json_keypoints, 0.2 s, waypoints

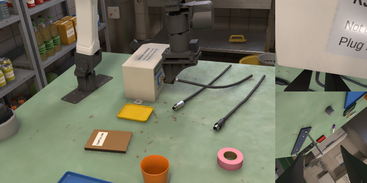R 291 -352 125, 76 35 -55, -7 89 46, 75. L 335 370 66, 10 3 -99, -20 98 1, 24. Camera 717 -332 482, -51 71 -50, 83 54 -8
{"right": {"points": [200.4, -393.8, 191.7, 294.8, -394.2, 103.7, 288.0, -310.1, 147.3]}, "left": {"points": [323.0, 367.1, 185.5, 330.2, 392.0, 66.3, 338.9, 348.8, 65.9]}}

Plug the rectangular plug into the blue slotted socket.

{"left": {"points": [320.7, 365.7, 183.4, 329.4, 386.0, 64.2, 336.3, 352.5, 63.9]}}
